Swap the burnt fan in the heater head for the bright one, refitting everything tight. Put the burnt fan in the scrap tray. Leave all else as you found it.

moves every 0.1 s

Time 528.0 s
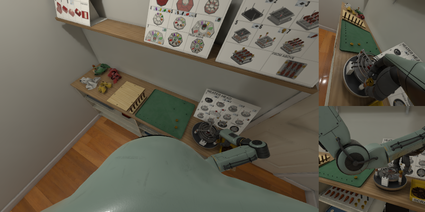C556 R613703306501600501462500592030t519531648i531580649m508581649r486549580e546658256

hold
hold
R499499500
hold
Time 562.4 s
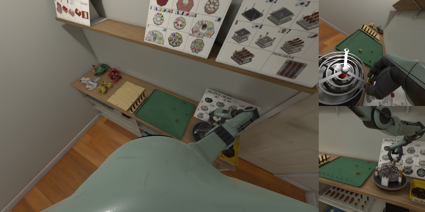C556 R615703347499600500423499564022t519535649i531576650m508576650r486549580e571628287

Rt500499500i500495500m500495500
R499500500i500495500m500499500
Rt500502500i500499500m500499500
R500500500500502500500t501508499i499498499m500497499r500500499
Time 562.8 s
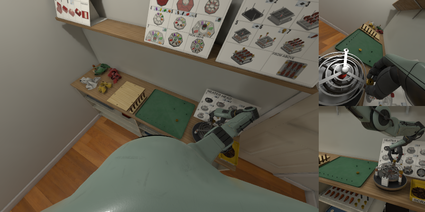C556 R615703347500600500424500564020t519534649i531572650m508574650r486549580e571629286

R501500500500511500500t501513497i499496498m500494498r500500496
R500500500500520500500t501511497i499495498
R499500500500526500500i499494498r500500496
R499500500500529500500t502510497m500494497r500500497
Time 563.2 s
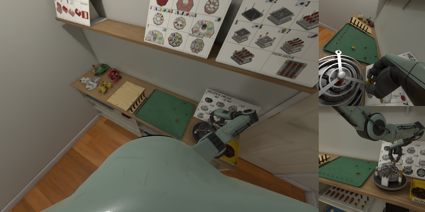C556 R615703347500600500443500582016t519537648i531572650m508573650r486549576e564639280

R500500500501532500500t502513497i498493498m500493497r500500497
R500500500501536500500r500501497
R500500500500538500500m500494497r500501497
R499500500500537499500r500501497
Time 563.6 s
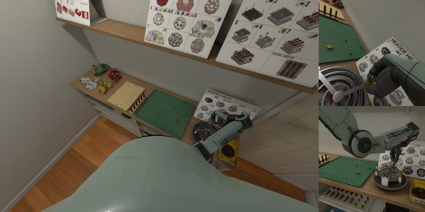C556 R616703347499600500493500600016t518537649i531572650m508573650r486549572e550652272

R499500500500536499500
R500500500500534500500t503513496r500501497
R500500500500533500500
R500500500500533499500
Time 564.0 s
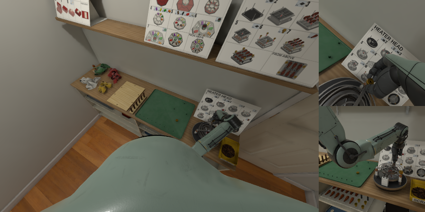C556 R616703346499600500544500590016t519538648i531572650m508573649r486551568e538659268

R500500500500532499500
R500500500500531499500
R500500500500530499500
R500500500499530500500
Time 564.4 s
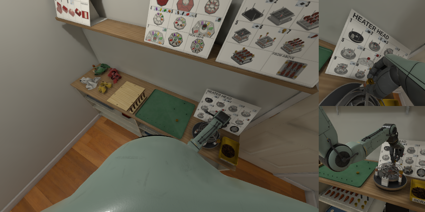C556 R616703346500600501581500559016t519538648i531572650m508573649r486551568e531662269

R500500500499531500500
R500500500500532500500
R500500500500532500500
R500500500499533500500
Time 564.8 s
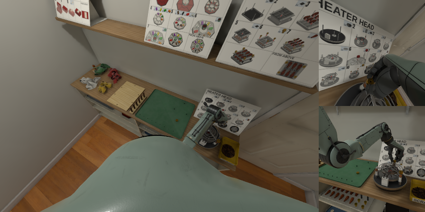C556 R616703346500600501599500515016t519537648i531572650m508573649r486551568e530661274

R500500500499535500500
R500500500499538500500
R500500500499539500500
R500500500499539500500
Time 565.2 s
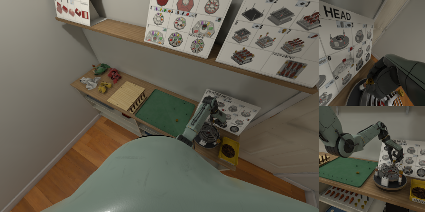C556 R616703346500600500592500460016t519537648i531572650m508572649r486551568e534654286

R500500500500539500500
R500500500500536501500
R500500500500533501500
R500500500499530501500
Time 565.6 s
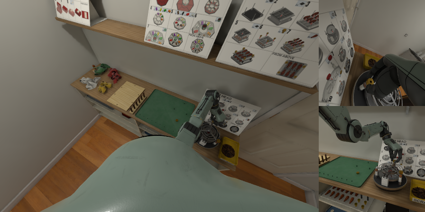C556 R615703347501600500557500418016t519537648i531572650m508572649r486551568e543641300

R500500500500527501500
R500500500500519501500
hold
R500500500500502500500t503511497i499494498m499496499r500501499
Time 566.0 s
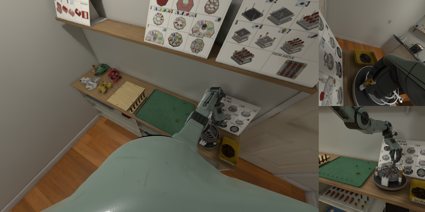C556 R615703347500600500532500405016t519537648i531572650m508572649r486551568e550630307

Rt503509498i500495498m499497499
hold
Rt501504499i499498499m500498499
R500500499500499500500t499500500i499500500m501500500r500499501
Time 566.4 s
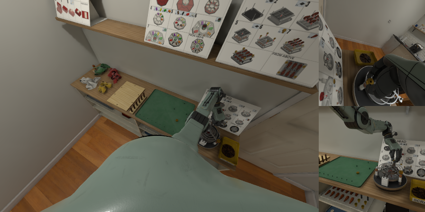C556 R615703347500600500531500405016t519537648i531572650m507572649r486552567e550630308

R500500500500494500500t500499500i499500500m501501500
R500500500500485500500i500501500
R500500500500476500500t500499500i500501500m500502500
R500500500500471500500i500501500
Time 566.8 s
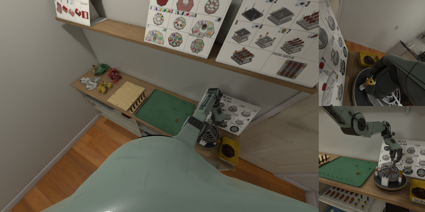C556 R615703347500600500550500414020t519535649i531574650m508574650r486551568e545638302

R500500500500468500500t499496500i500505500m500505500
R500500500500465500500t500495500i500507500m500506500r500499505
R500500499501462499500t500496500r500497507
R499500499501461499500t501499500r500498508
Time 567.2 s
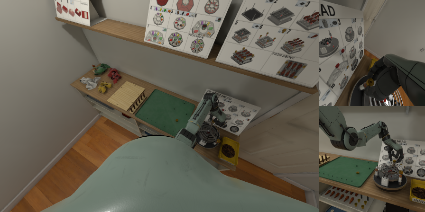C556 R616703347499600500587500451031t519530649i531580650m508580649r486549572e536652289

R499500499500462499500r500499507
R500500500500463499500t500501500
R500501500501464500500t500501500
R500500500501466500500
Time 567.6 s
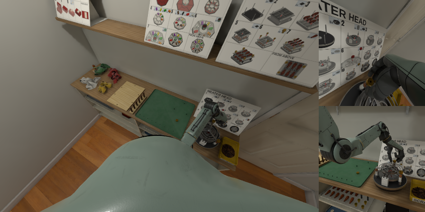C556 R615703346500600499600500505031t519531649i531581650m508581649r486548579e530660277

R501500500501468500500r500500501
R500500500501469500500
R500500500501469500500
R500500500501469500500
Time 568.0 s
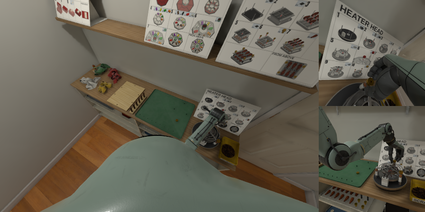C556 R615703346501600499586500551031t519531649i531581650m508581649r486548580e530662270

R501499500501469501500
R501499500501469501500
R501500501501468501500
R500501500501468501500
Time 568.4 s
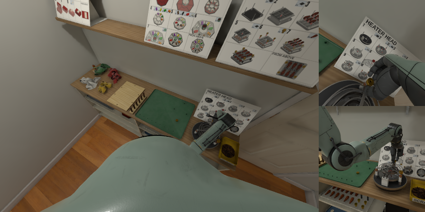C556 R615703347501600499553500585031t519531649i531581650m508581649r486548580e535660268

R500499500501467501500
R500499500500466501500
R501499500500465501500
R501500500500464501500
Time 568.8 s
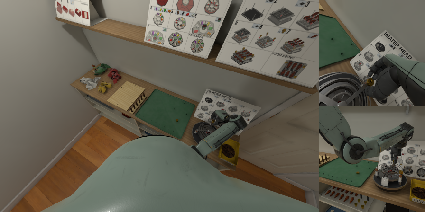C556 R616703346501600500504500600031t519531649i531581650m508581649r486548580e546655271

R500499500500462501500
R500499500500462501500
R500499501500466501500
R500498501500470501500
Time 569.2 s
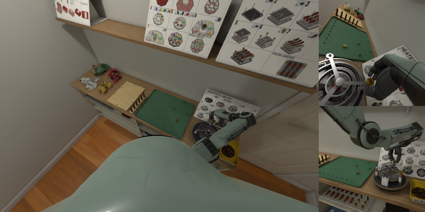C556 R616704347501600500451500587031t519531649i531581650m508581649r486548580e561643278

R500498500500473501500
R500499500500476501500
R499499500499483501500
hold
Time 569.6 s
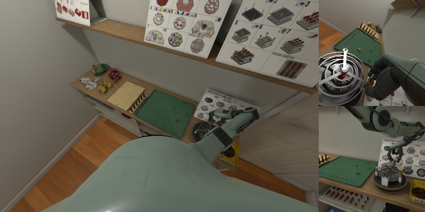C556 R615703347500600500424500565031t519531649i531581650m508581649r486548580e571628286

R500499500500499500500
hold
hold
Rt500504500i500496500m500497500
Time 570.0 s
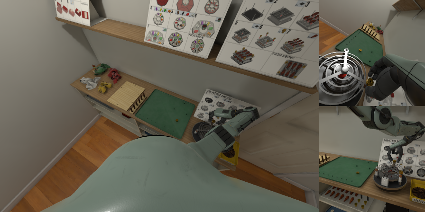C556 R616703347500600500423500564031t519531649i531581650m508581649r486548580e572628287

Rt500505500i500495500m500496500
Rt500505500i500495500m500496500
Rt500504500i500495500m500496500
R499500499t500499500i500495500m500496500
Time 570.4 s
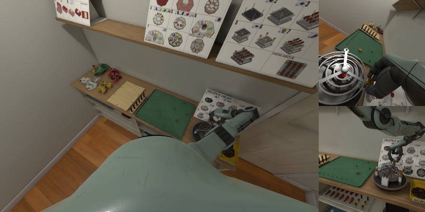C556 R616703347500600500423500564021t519536649i531575650m508576650r486548580e571628286

R499500500500501500500t500499500i500495500m500496500
Ri500501500m500496501
Rt501504499i499498499m500500499
R501500500500507500500t501510498i499496499m500499499r500501498
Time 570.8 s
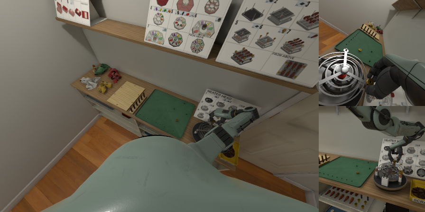C556 R615703347500600500424500565020t519535649i531574650m508573650r486548580e571628286

R500500499500516500500t501512497i499494498m500498498r500500496
R499500499500524500500t500507499i499496499m500498500
R499500500500529500500t501507498i499495498m500497499r500500496
R499500500500531500500t502509498i499494499m500496499r500500497
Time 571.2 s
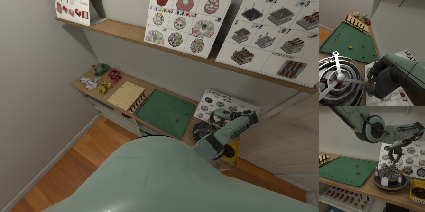C556 R615703347500600500449500586018t518537649i531573650m508573650r486548576e562641279

R500500500500534499500t503511497i499494498m500496498r500500497
R500500500500537499500t503512497i499493498m500495498r500501497
R499500500501538499500t503513496i499492497r500501497
R499500500501536500500r500501497
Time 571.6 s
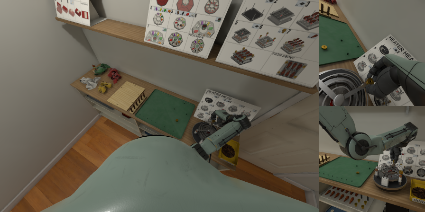C556 R616703346500600500502500600017t519537648i531573650m508573649r486549571e547654271

R500500500500534500500r500501497
R500500500500534499500m499495498
R499500500500533499500
R499500501500532499500r500502499
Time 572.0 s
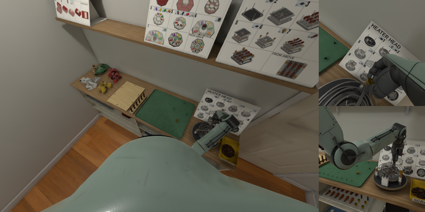C556 R616703346500600500551500586016t519538648i532573650m508572649r486550569e536660268

R500500501499532500500
R500500500499531500500
R500500500500530499500
R500500501500530499500
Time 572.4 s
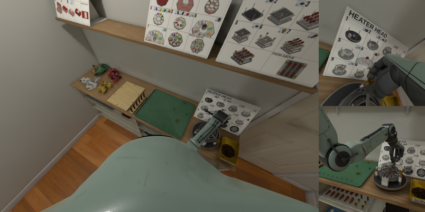C556 R616703346500600501585500553016t519537648i532573650m508572649r486552568e530662269

R500500501499531500500
R500500501499532500500
R500500501499533500500
R500500500499535500500
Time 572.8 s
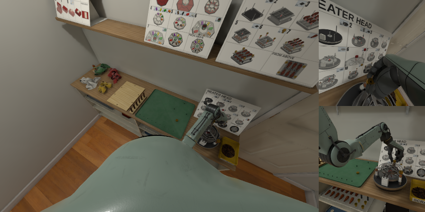C556 R616703347500600501600500508016t519537648i532573650m507572649r486552568e530660275

R500500500499537500500
R500500501499538500500
R500500501499539501500
R500500500499540501500
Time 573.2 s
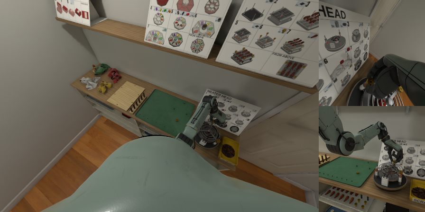C556 R616703347501600501588500452016t519537648i532573650m507572649r486552568e535653288

R501500500499537501500
R500500500499533501500
R500500500500531501500
R500500500500528501500
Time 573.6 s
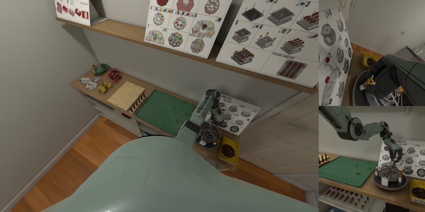C556 R616703347501600500552500415016t519537648i532572650m507572649r486552568e544639301

R500500500500524501500
R500500500500514501500
hold
hold
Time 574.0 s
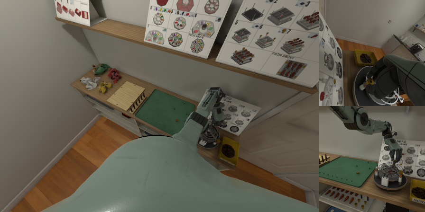C556 R615703347501600500532500405016t519537648i532573650m507572649r486552568e550631307

R500500499500500501500t502511498m500497499
Rt501506499i499496499m500498499
Rt500502500i500499500m500499500
R500500500500498501500t500500499i500501500m500501500
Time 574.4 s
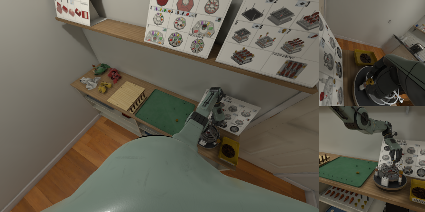C556 R615703347500600500532500405017t519536649i532573650m507572649r486552568e550630307

R500500500500490500500
R500500500500480500500t500500499i500501500m500501500
R499500500500473500500t500499500i500501500m500501500
R499500500500470500500t500497500i500503500m500503500
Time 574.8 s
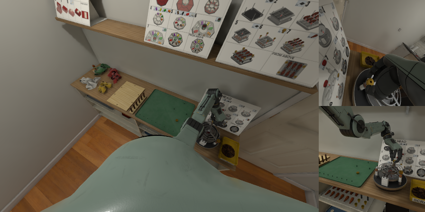C556 R615703347499600500555500417020t519535648i532574650m507574649r486552568e544640301

R500501500500467499500t500495501i500506500m500507500r500498503
R500501500500463499500m501508500r500497507
R500501499500461500500t501499500i499504500m501505500r500497508
R500500499501462500500t501500500r500499507
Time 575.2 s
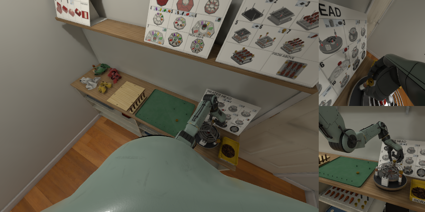C556 R616703347499600499591500458031t519531649i531580650m508582649r486549574e535653287

R500500499501463499500m500499500r500500505
R499500500501464499500r500500503
R499501500501465500500
R500501500501467500500
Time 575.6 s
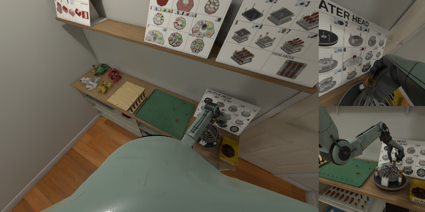C556 R615703347500600499599500512031t519531649i531581650m508581649r486549579e530660275

R500500500501468500500r500500501
R500500500501469500500
R500501500501470501500
R501500500501470501500
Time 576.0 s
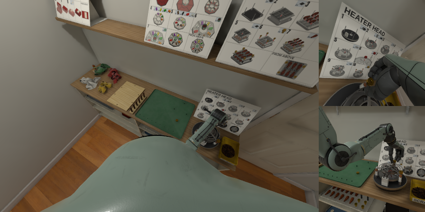C556 R615703346500600499583500556031t519531649i531581650m508581649r486549580e530662269

R501500501501469500500
R501500501501468500500
R500500500500468501500
R500500500500468501500
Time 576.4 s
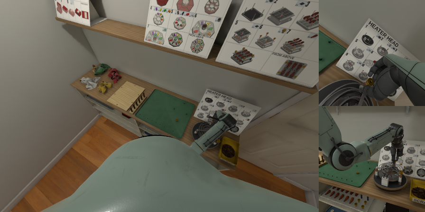C556 R616703346501600499548500588031t519531649i531581650m508581649r486549580e536660268

R500500500501467502500
R500500500501465502500
R501499500500464501500
R500499501500463501500
